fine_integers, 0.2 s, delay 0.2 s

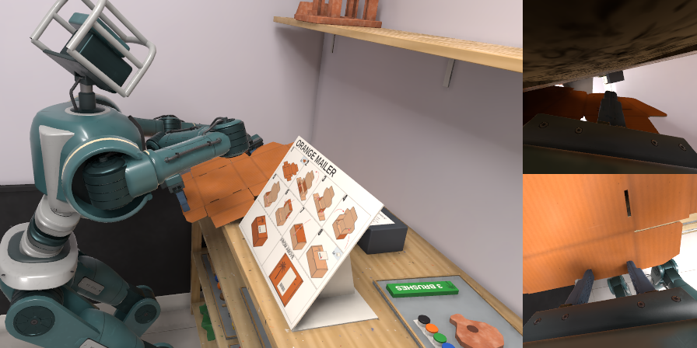R 299 110 801, 36 -5 -93, -13 -99 0, 60. L 627 258 862, 14 -96 -24, 91 3 42, 0. Base. Camera -28 -1097 1408, 41 84 -37, 91 -41 8
29858,10971,80123,30594,-2058,5739,5969,62749,25816,86186,15057,11063,-6841,0,0,0,0

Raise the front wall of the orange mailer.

30650,10997,82699,30968,-2092,3755,5965,62779,25770,86248,15045,11055,-6863,3,25,-2,-3
